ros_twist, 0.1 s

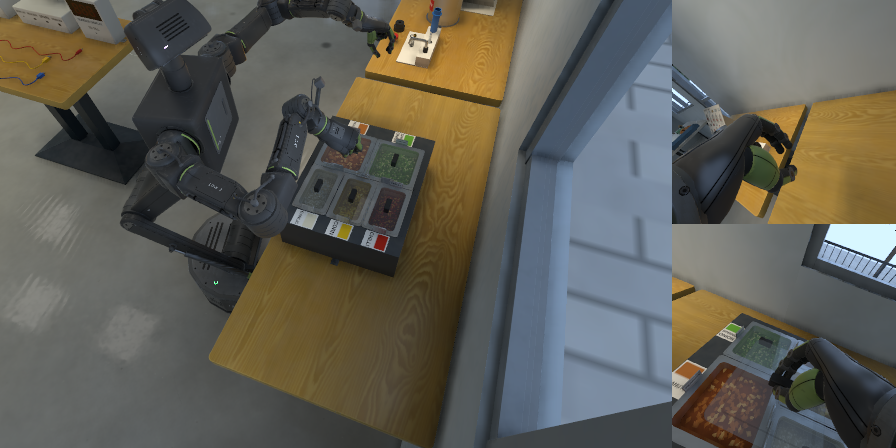R 482 -21 229, 10 35 -93, 97 -23 2, 11, tips 15 34 124, 23 60 125, 6 60 125, -11 43 56, -22 42 51. L 564 409 261, 28 -1 -96, -87 -42 -25, 24, tips 15 -27 124, 24 -67 125, 6 -67 125, -10 -41 66, -21 -39 60. Base. Camera 539 -830 1065, -6 54 -84, 99 11 -1

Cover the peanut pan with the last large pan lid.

right_twist: {linear: {x: -0.009, y: 0.221, z: -0.039}, angular: {x: -0.02, y: -0.06, z: 0.08}}
right_gripper: {position: 0.000}
right_thumb: {thumb_x: 0.000, thumb_y: 0.000, thumb_z: 0.000}
right_index: {index_x: 0.000, index_y: 0.000, index_z: 0.000}
right_middle: {middle_x: 0.000, middle_y: 0.000, middle_z: 0.000}
right_ring: {ring_x: 0.000, ring_y: 0.000, ring_z: 0.000}
right_little: {little_x: 0.000, little_y: 0.000, little_z: 0.000}
left_twist: {linear: {x: 0.000, y: 0.000, z: 0.000}, angular: {x: 0.00, y: 0.00, z: 0.00}}
left_gripper: {position: 0.024}
left_thumb: {thumb_x: 0.000, thumb_y: 0.000, thumb_z: 0.000}
left_index: {index_x: 0.000, index_y: 0.000, index_z: 0.000}
left_middle: {middle_x: 0.000, middle_y: 0.000, middle_z: 0.000}
left_ring: {ring_x: 0.000, ring_y: 0.000, ring_z: 0.000}
left_little: {little_x: 0.000, little_y: 0.000, little_z: 0.000}
cmd_vel: {linear: {x: 0.000, y: 0.000}, angular: {z: 0.00}}
